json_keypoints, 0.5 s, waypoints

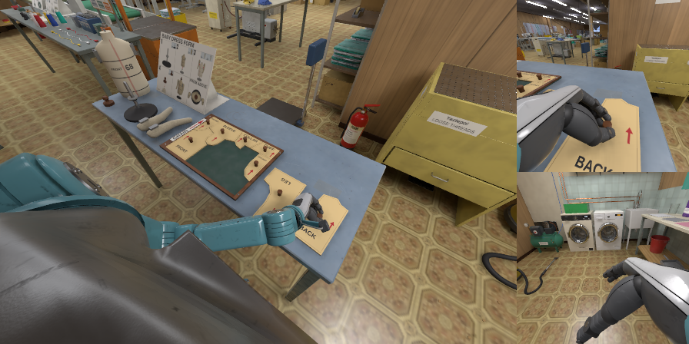R 294 -311 89, 64 -18 -75, -33 -94 -6, 96, tips 15 -12 123, 21 106 124, 4 106 125. L 455 63 26, 36 -54 -76, -83 -56 0, 11, tips 15 -32 124, 22 -59 126, 4 -58 125. Base. Head 38 50. Camera 126 47 565, 50 39 -77, 61 -79 0
{"right": {"points": [217.0, -289.9, 178.5, 312.9, -256.8, 92.0, 274.4, -366.1, 85.3], "thumb": [15.0, -12.0, 123.1], "index": [21.2, 105.6, 124.3], "middle": [4.0, 106.3, 125.3]}, "left": {"points": [410.9, 127.3, 117.7, 441.8, 54.0, 26.5, 467.5, 71.5, 26.4], "thumb": [15.4, -32.0, 124.5], "index": [21.6, -58.6, 125.9], "middle": [4.0, -57.7, 124.8]}, "base": [0.0, 0.0, 0.000], "head": [0.657, 0.880]}

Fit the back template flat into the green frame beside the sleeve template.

{"right": {"points": [217.2, -289.8, 178.5, 313.0, -256.7, 92.0, 274.5, -365.9, 85.3]}, "left": {"points": [411.3, 128.0, 134.0, 446.8, 57.8, 42.9, 463.3, 69.1, 42.8], "thumb": [15.2, -37.2, 123.7], "index": [21.2, -54.3, 124.7], "middle": [4.0, -56.0, 125.0]}, "base": [0.0, 0.1, 0.000]}
